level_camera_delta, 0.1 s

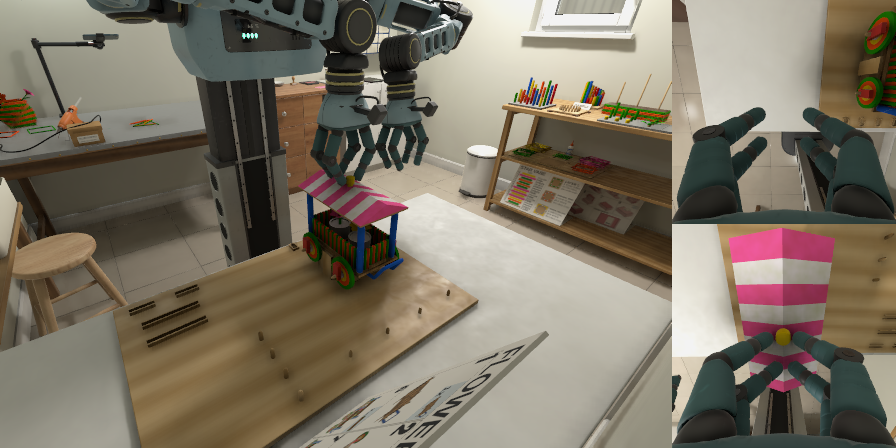R 12 224 558, -1 100 -2, -80 -2 -59, 19, tips 19 -19 130, 19 17 131, -19 12 130, -19 -9 129. L 151 268 738, 9 99 -14, -81 -1 -58, 38, tips 19 27 131, 19 -27 131, -19 -27 131, -19 27 131. Base. Camera 429, 0 51 86, 100 0 0

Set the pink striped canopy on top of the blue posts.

R500493500500500500533t500485500i500517500m500519501r500478501 L500500500t500499500i500500500m500501500r500500500 B500500500
